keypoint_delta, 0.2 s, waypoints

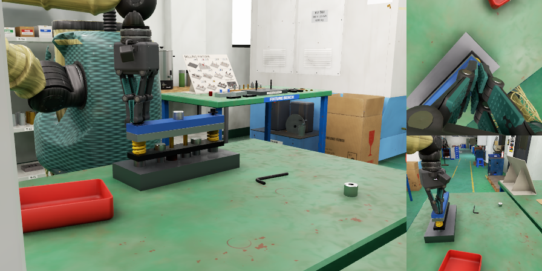R -138 125 871, 0 100 0, -92 0 39, 3. Base. Camera 1125, 0 19 98, 100 0 0

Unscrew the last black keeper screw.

R499500501499501509504501489
